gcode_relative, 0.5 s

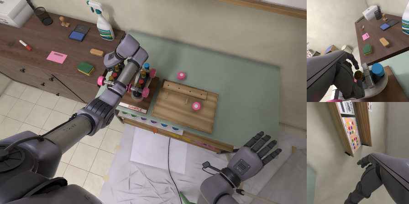R 444 -255 299, 75 -49 -44, 58 16 80, 96, tips 15 -12 123, 26 105 124, 5 106 125, -16 106 122, -40 102 103. L 499 469 158, 0 0 -100, 49 -87 0, 17, tips 15 -24 109, 23 -69 110, 5 -43 74, -11 -40 66, -27 -38 59. Base. Head 33 69. Camera 207 30 869, 30 20 -93, 54 -84 0

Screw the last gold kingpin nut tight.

T2 G91 G1 X0.6 Y1.4 Z-0.1 A0.0 B0.0 C0.0 S9.2
T2 M100 (thumb) -0.1 -4.7 0.0
T2 M100 (index) -1.1 6.7 0.1
